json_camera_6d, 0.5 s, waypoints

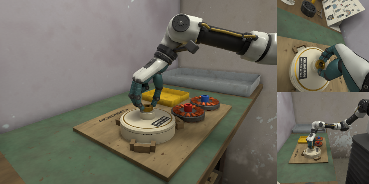R 28 37 543, 3 95 30, -94 12 -31, 26, tips 12 27 124, 24 68 125, 6 68 125, -10 42 56, -22 42 51. Base. Camera 295, -3 -96 -29
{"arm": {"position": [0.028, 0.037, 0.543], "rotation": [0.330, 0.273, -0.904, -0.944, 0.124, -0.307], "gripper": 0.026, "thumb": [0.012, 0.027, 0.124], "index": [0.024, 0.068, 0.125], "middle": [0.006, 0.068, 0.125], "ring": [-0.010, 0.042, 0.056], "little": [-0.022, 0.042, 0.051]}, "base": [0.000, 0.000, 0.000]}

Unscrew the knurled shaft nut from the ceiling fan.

{"arm": {"position": [0.027, 0.038, 0.540], "rotation": [0.928, 0.081, -0.364, -0.372, 0.274, -0.887], "gripper": 0.011, "thumb": [0.019, 0.054, 0.115], "index": [0.022, 0.057, 0.122], "middle": [0.006, 0.056, 0.121], "ring": [-0.011, 0.043, 0.056], "little": [-0.022, 0.042, 0.051]}, "base": [0.000, 0.000, 0.000]}
